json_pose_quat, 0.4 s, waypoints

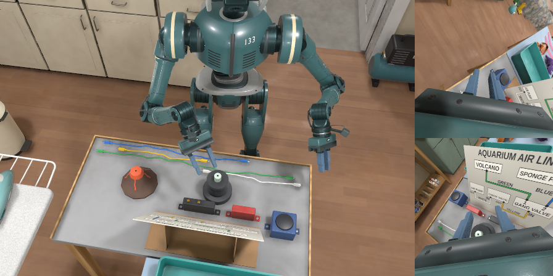R 517 -76 282, 60 40 -69, 51 -86 -6, 50. L 451 353 204, 68 15 -72, 57 -73 39, 22. Base. Camera 1208 -28 1393, -59 -4 -80, -5 100 -1
{"right": {"position": [0.517, -0.076, 0.282], "rotation": [0.130, -0.890, -0.229, -0.371], "gripper": 0.050}, "left": {"position": [0.451, 0.353, 0.204], "rotation": [0.071, 0.852, 0.363, 0.371], "gripper": 0.022}, "base": [0.000, 0.000, 0.000]}

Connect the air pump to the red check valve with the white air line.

{"right": {"position": [0.497, -0.054, 0.236], "rotation": [0.056, -0.960, -0.074, -0.263]}, "left": {"position": [0.438, 0.311, 0.140], "rotation": [-0.022, 0.811, 0.525, 0.257]}}
